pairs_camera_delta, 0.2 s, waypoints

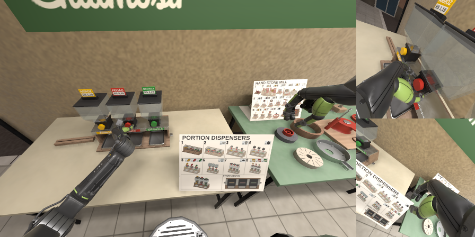R 349 5 355, 0 73 68, -8 -68 73, 16, tips 15 31 124, 24 62 125, 6 62 125, -10 40 66, -21 39 60. L -297 44 691, 16 -33 93, 99 0 -17, 30, tips 15 -16 125, 15 -78 125, 6 -43 74, -10 -40 66, -22 -39 60. Base. Head -5 43. Camera 677, 0 -73 -68

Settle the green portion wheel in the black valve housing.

R: position x=+0 y=+0 z=+0 grip=-1 thumb thumb_x=+0 thumb_y=+0 thumb_z=+0 index index_x=+0 index_y=+0 index_z=+0 middle middle_x=+0 middle_y=-1 middle_z=+0 ring ring_x=+0 ring_y=+0 ring_z=-1 little little_x=+0 little_y=+0 little_z=+0 | L: position x=-4 y=+4 z=-23 grip=+1 thumb thumb_x=+0 thumb_y=+0 thumb_z=+0 index index_x=+0 index_y=+0 index_z=+0 middle middle_x=+0 middle_y=+0 middle_z=+0 ring ring_x=+0 ring_y=+0 ring_z=+0 little little_x=+1 little_y=+0 little_z=+0 | base forward=+0 left=+0 turn_left=+0.0
